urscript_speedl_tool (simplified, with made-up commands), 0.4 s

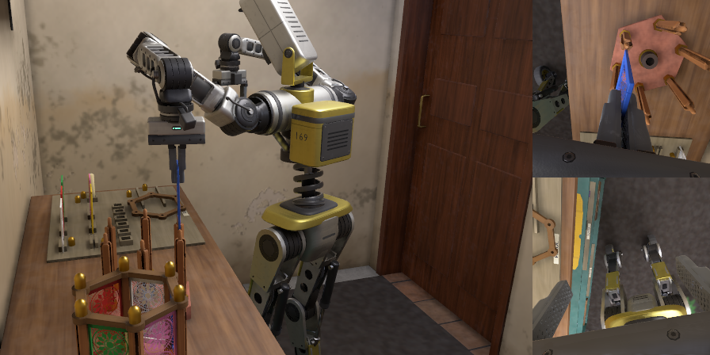R -117 302 1768, 0 100 0, 72 0 69, 110. L -172 324 1022, 1 100 0, -98 1 -19, 3. Base. Camera 633, 1 30 95, 100 -3 0

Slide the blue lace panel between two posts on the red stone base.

right: speedl(in_tool([0.000, 0.000, 0.000, 0.00, 0.00, 0.00]), a=5)
right: rq_move(0)
left: speedl(in_tool([0.001, 0.000, 0.057, 0.00, 0.00, 0.00]), a=5)
left: rq_move(244)
set_base([0.000, 0.000, 0.000])
